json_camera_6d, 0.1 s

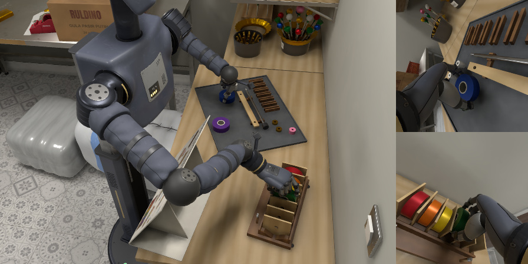R 286 200 1293, 28 75 59, 88 5 -48, 45, tips 14 6 124, 15 88 126, 6 45 63, -10 43 56, -22 42 51. L 138 -176 1814, -21 64 74, -33 67 -67, 77, tips 15 1 125, 24 -91 125, 6 -92 125, -10 -40 66, -21 -39 59. Base. Camera 1170, -4 -72 -69
{"right": {"position": [0.286, 0.200, 1.293], "rotation": [0.389, -0.655, 0.648, 0.878, 0.049, -0.477], "gripper": 0.045, "thumb": [0.014, 0.006, 0.124], "index": [0.015, 0.088, 0.126], "middle": [0.006, 0.045, 0.063], "ring": [-0.010, 0.043, 0.056], "little": [-0.022, 0.042, 0.051]}, "left": {"position": [0.138, -0.176, 1.814], "rotation": [0.920, 0.385, -0.076, -0.334, 0.666, -0.667], "gripper": 0.077, "thumb": [0.015, 0.001, 0.125], "index": [0.024, -0.091, 0.125], "middle": [0.006, -0.092, 0.125], "ring": [-0.010, -0.040, 0.066], "little": [-0.021, -0.039, 0.059]}, "base": [0.000, 0.000, 0.000]}

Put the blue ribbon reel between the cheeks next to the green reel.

{"right": {"position": [0.287, 0.217, 1.309], "rotation": [0.389, -0.655, 0.648, 0.877, 0.047, -0.479], "gripper": 0.030, "thumb": [0.016, 0.022, 0.123], "index": [0.016, 0.073, 0.125], "middle": [0.006, 0.045, 0.063], "ring": [-0.010, 0.044, 0.056], "little": [-0.021, 0.041, 0.051]}, "left": {"position": [0.137, -0.176, 1.814], "rotation": [0.920, 0.384, -0.077, -0.334, 0.666, -0.667], "gripper": 0.071, "thumb": [0.015, -0.001, 0.125], "index": [0.024, -0.086, 0.125], "middle": [0.006, -0.087, 0.125], "ring": [-0.010, -0.040, 0.066], "little": [-0.022, -0.040, 0.059]}, "base": [0.000, 0.000, 0.000]}
